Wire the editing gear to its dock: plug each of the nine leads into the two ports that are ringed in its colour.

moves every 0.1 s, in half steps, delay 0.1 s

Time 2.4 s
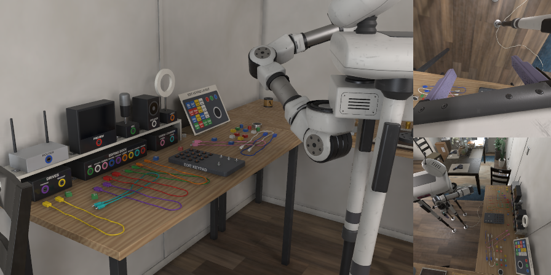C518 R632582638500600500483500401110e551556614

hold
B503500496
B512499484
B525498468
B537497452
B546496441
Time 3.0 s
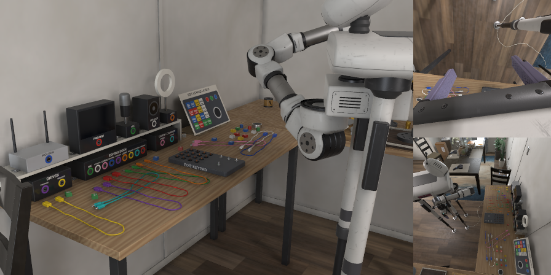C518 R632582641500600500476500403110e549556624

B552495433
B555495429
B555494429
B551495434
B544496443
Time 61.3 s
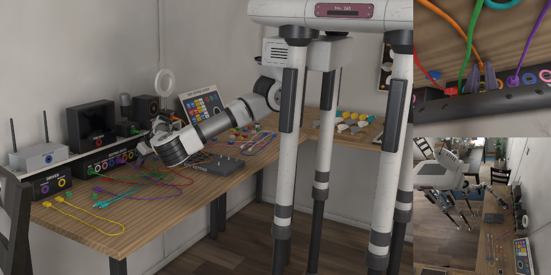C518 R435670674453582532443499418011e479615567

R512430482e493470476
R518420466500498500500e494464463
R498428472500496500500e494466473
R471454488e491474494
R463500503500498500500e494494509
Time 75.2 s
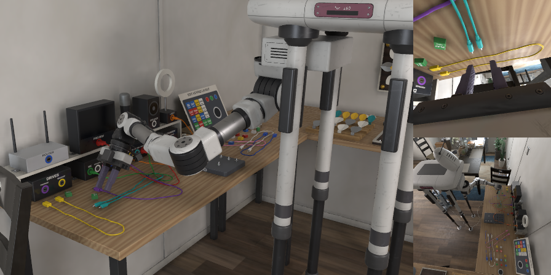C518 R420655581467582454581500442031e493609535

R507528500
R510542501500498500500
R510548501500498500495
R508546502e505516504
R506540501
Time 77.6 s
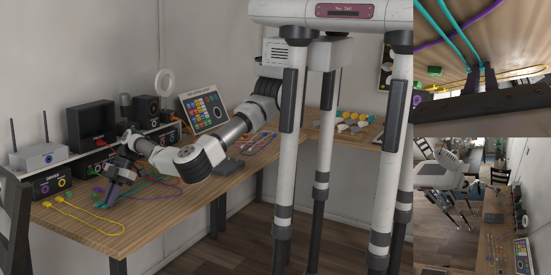C518 R423670581467582453582499443011e496615537

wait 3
R497490499
R499466503502502499500
R511432519500510500500e492470488
R528412542501522502500e490460485
R543408565500534500500e480434484
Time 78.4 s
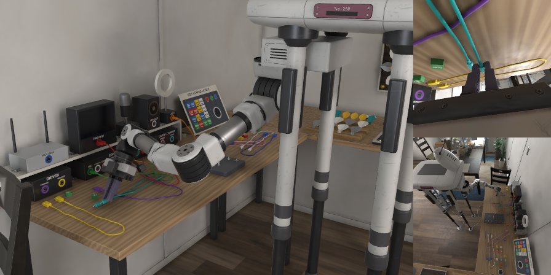C518 R425658585464582456577500436011e495611535

R555416583500542500500e465394487
R564424596500546500500e457378500
R570436605502544499500e456392520
R574450611501542497500e455420540
R573460617499542498500e453444555
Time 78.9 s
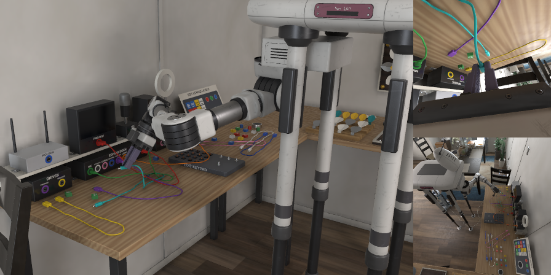C518 R440641607451582471551500414011e485585537

R571468621500542500500e450440569
R568474623502540499500e451452581
R561480628502540499500e454474593
R553482633502540499500e457492598
R541486636500542500500e463494607
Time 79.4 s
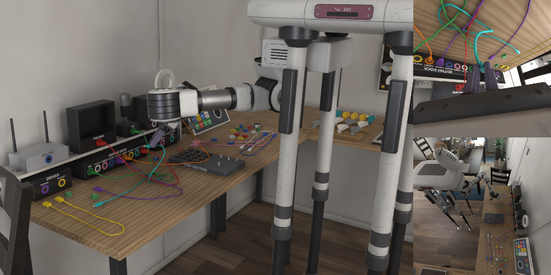C518 R457633639444582490517500401011e473576559

R528492640500544500500e471498604
R511502642502548499500e480500595
R494518639502552499500
R465542620503556501500e495534539
R439562596503558501500
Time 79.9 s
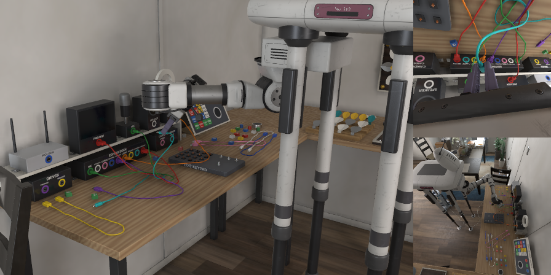C518 R459636678446583516470500405011e468578581

R430570568503550501500
R437570549501536502500
R451568531501520502500e503532508
R463564517500510500500e503528508
R472558502e504528502
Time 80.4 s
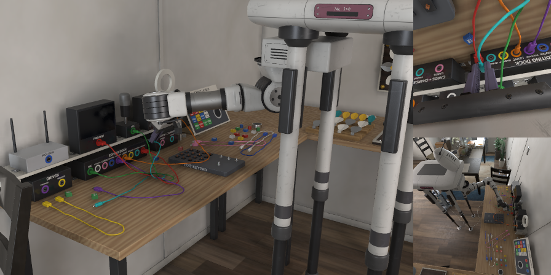C518 R445653690453582531445500417011e468587583

R477550491e504526492
R482540483e504520485
R486530483e503512483
R492518488
R497506495
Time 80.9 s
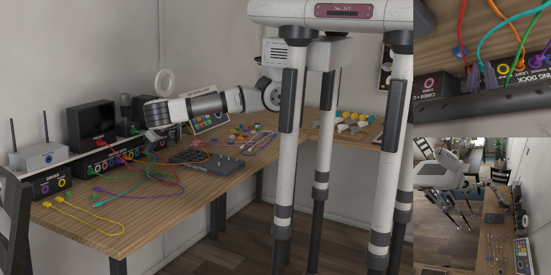C518 R441662687453582532444500417011e469592581

hold
hold
hold
R487502506
R476504511
R474504512
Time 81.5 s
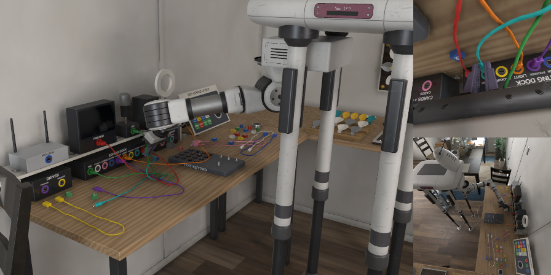C518 R439662688453582531445500417011e469592582

R479504512
R480502513501498502500
R478500514502498503500
R475502517502500503500
R470502520e499500517
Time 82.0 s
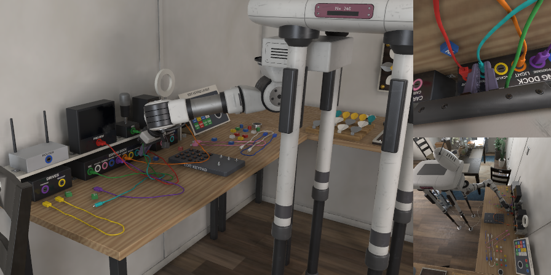C518 R435663690452582531445500416011e469593585

R475502517e499496513
R477502516503500505500
hold
hold
R487502509505500504500
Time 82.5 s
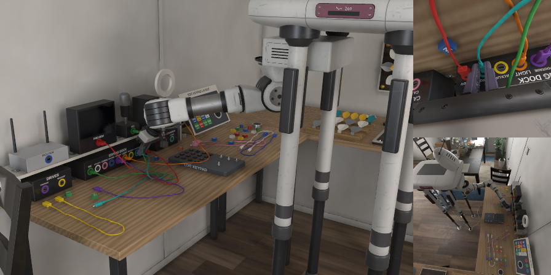C518 R434663691453583530445500416011e469592586

R497502502504500502512
R498500501
hold
R498502501
R502500499
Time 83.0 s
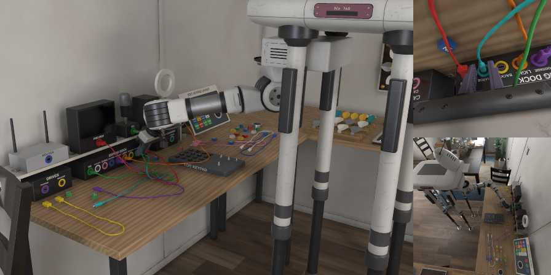C518 R434663691453582531445500416023e469593586

R512488492
R525472483
R537454473e498472468
R547442466e498462461
R557428462e499452455
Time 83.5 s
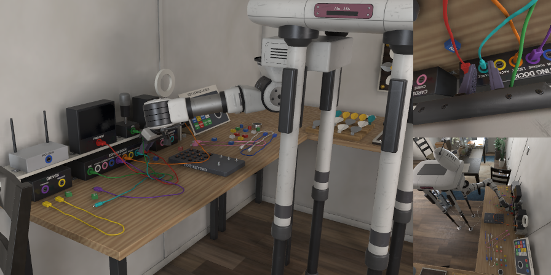C518 R441655686452582532445500416023e469588579

R562416456
R560406446499496498500
R547408433499488498503e509450446
R507434406500470500500e514458435
R467468382500454500505e522478428
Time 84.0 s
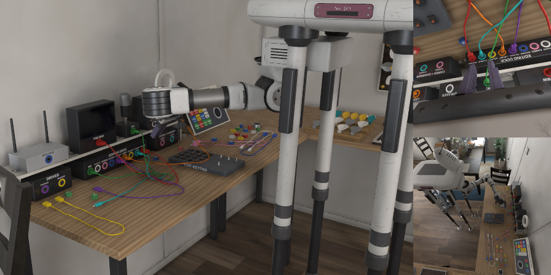C518 R453634673451582529450501413023e471576565

R445490371499444498500e524494428
R438494368499442498506e528494431
R438498368497442499500e527498436
R440500367497440499500e528500441
R440506367498440501500e528502445
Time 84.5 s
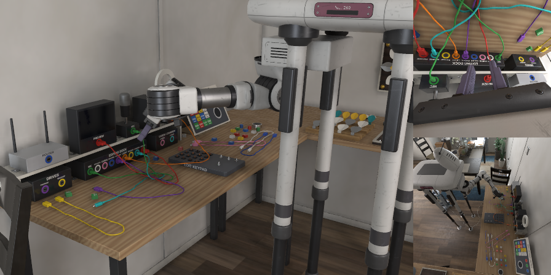C518 R440632640443582502497500400029e478575547

R441514369500442500500e529504450
R444526374500444500500e524510457
R447540377497444499500e523522466
R451556384497448499500e518530476
R456568390500450500500e517534479
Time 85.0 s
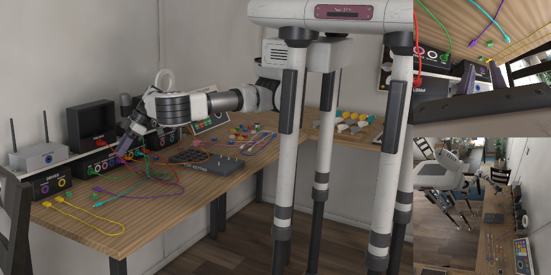C518 R425638606450582473546500411029e484579537

R461570406500458500500
R468564420498464501500
R477548443498474501500
R486532464500484500500
R493516483500492500500
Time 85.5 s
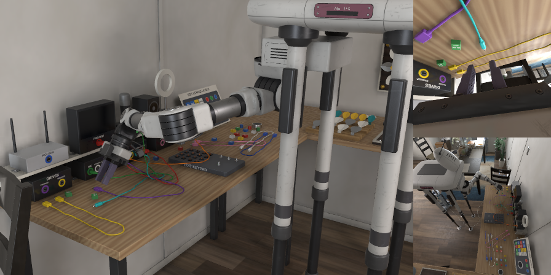C518 R417653586461582459572500431029e487588535

hold
hold
hold
R500514500e500500500
R499528498500498500500e499510503
